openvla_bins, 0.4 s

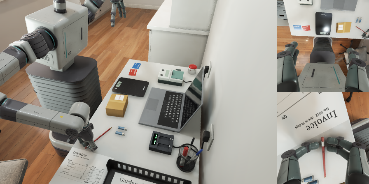R -244 268 911, -1 77 64, -76 -42 50, 17, tips 0 -18 129, 12 16 130, -12 17 130. L -108 -388 990, 0 77 64, -28 61 -74, 126, tips 0 75 145, 12 -74 147, -12 -74 147. Camera 1545, 0 -77 -64

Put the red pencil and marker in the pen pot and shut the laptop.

128 129 129 128 129 129 25 128 131 128 128 125 129 128 125 129 128 128 128 128 128 128 255 128 128 128 128 128 128 128 128 128
